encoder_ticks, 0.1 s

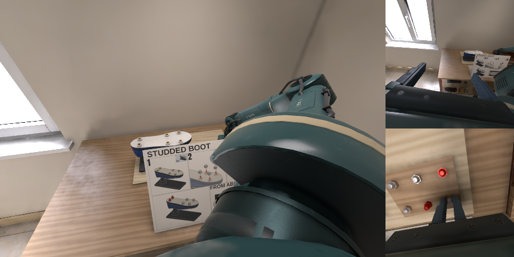R joints 75 92 -121 81 -80 45 28, 259 -616 37, 1 0 -100, -68 -73 -1, 15. L joints 5 78 68 124 -52 91 -2, 266 311 600, 64 -62 -45, -74 -66 -13, 110. Torso joints 490. Base. Head -54 38. Camera 80 -70 631, 46 -64 -62, -81 -59 0
2900,3094,677,2967,1141,2556,2361,15,2109,2931,2823,3459,1456,3086,2028,110,490,0,0,2048,1433,2480

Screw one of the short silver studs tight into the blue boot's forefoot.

2910,3114,695,2985,1122,2582,2369,0,2110,2930,2824,3459,1457,3088,2028,110,490,0,0,2048,1433,2480
